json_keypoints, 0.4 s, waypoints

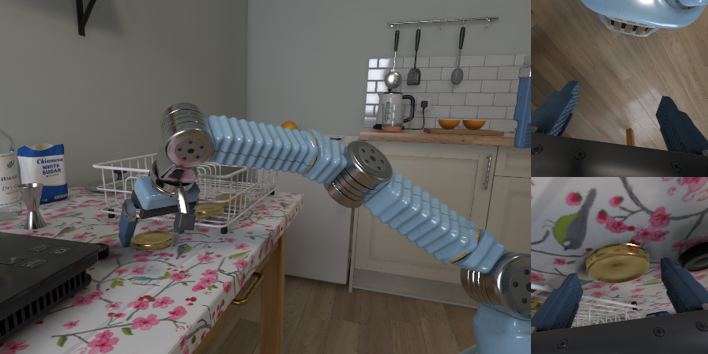R 642 -513 26, 15 -56 -82, 97 26 0, 94. L 309 -45 223, 0 0 -100, 0 100 0, 94. Camera 733 95 242, -46 -87 -19, -89 46 2
{"right": {"points": [624.3, -446.0, 123.9, 587.2, -527.3, 25.6, 697.3, -497.9, 25.8]}, "left": {"points": [309.4, -44.6, 342.9, 309.3, 12.4, 222.9, 309.4, -101.6, 222.9]}}

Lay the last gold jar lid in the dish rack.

{"right": {"points": [624.2, -447.1, 118.9, 587.2, -528.3, 20.4, 697.4, -498.8, 20.8]}, "left": {"points": [309.5, -44.0, 342.7, 309.5, 12.9, 222.7, 309.6, -101.1, 222.7]}}
